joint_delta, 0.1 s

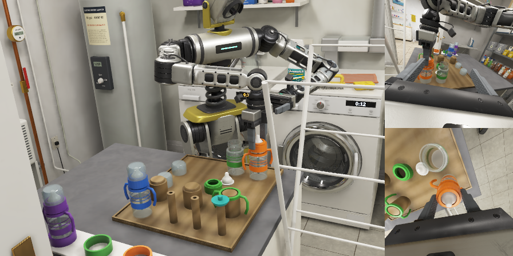R joints 90 29 -97 82 -89 84 -151, 508 -131 135, 0 -1 -100, -41 91 -1, 56. L joints 40 50 -72 123 1 4 -129, 376 -17 195, 33 -94 -1, -94 -33 0, 110. Torso joints 473. Base. Camera 1519 -789 655, -86 37 -36, 42 91 -8

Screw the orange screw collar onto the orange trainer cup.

R493501502496497494721490 L502500499499501500501501 B500500500
